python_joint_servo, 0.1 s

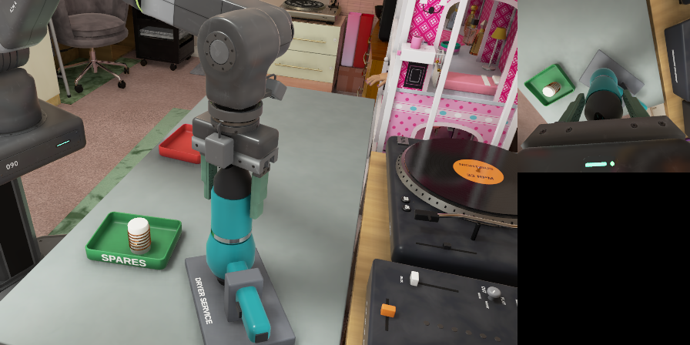R joints -1 59 38 -1 82 89, 774 -63 971, 0 0 -100, 100 4 0, 71. Torso joints 456. Camera 1101 -506 1356, -46 72 -52, 82 57 5
arm.servo_j([-0.023, 1.035, 0.662, -0.011, 1.429, 1.556])
arm.gripper.move(0.071)
torso.move(0.456)

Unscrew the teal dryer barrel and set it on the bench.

arm.servo_j([-0.022, 1.034, 0.662, -0.010, 1.430, 1.712])
